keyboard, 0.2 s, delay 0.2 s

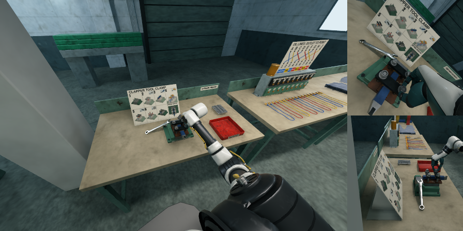R 87 576 579, 2 100 1, -37 0 93, 6, tips 17 32 124, 16 60 125, 7 44 68, -10 40 61, -21 40 55. Base. Camera 1568, 0 65 76, 100 0 0

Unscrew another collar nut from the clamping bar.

> s1 i3 q20 l2 x6 middle 0 0 -2 little 0 1 -1
